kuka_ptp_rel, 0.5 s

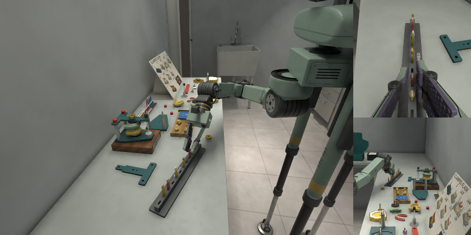R joints 75 76 -80 145 -82 59 -10, 549 160 75, 16 74 -66, 98 -21 0, 14. Torso joints 592. Base. Camera 427 691 503, 26 -84 -48, -96 -27 -5

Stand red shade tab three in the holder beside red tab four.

GRIP(0.3)
